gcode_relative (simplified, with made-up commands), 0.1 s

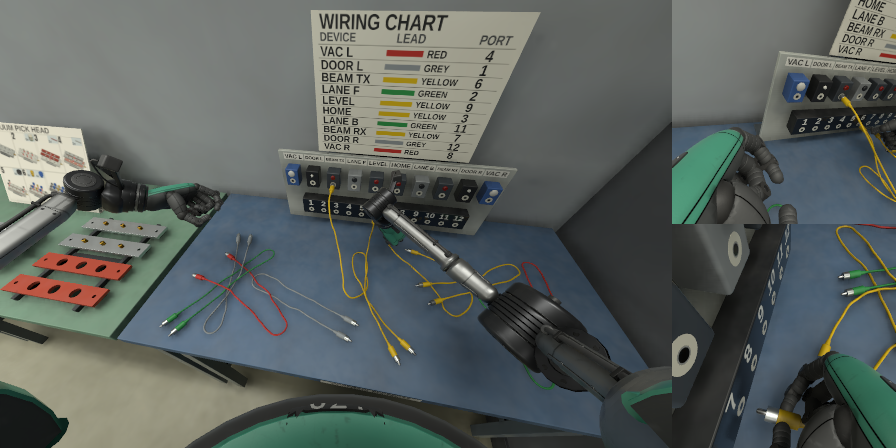R 585 -160 59, 57 21 -80, -25 -88 -41, 2, tips 18 34 106, 19 57 109, 7 45 62, -10 43 55, -22 42 51. L 482 290 217, -22 -73 -65, -97 24 5, 11, tips 17 -28 106, 17 -66 108, 6 -43 74, -10 -40 66, -22 -39 60. Base. Head 0 45. Camera 89 0 594, 70 0 -72, 0 -100 0

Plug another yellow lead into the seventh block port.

T1 G91 G1 X2.7 Y-0.9 Z0.5 A0.0 B0.0 C0.0 S0.0
T2 G91 G1 X0.0 Y0.0 Z0.0 A0.0 B0.0 C0.0 S11.4
